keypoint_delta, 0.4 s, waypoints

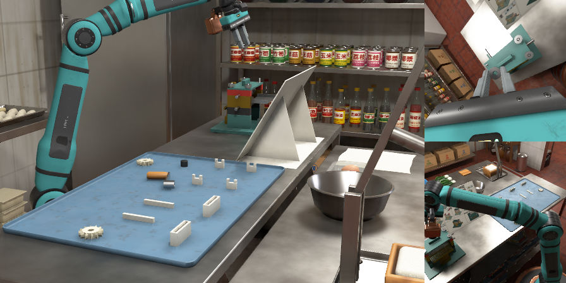R 119 166 2161, 36 93 5, -67 30 -67, 24. Base. Camera 495, 0 25 97, 100 0 0

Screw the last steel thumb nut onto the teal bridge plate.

R559510573473512484531488504 B500500500
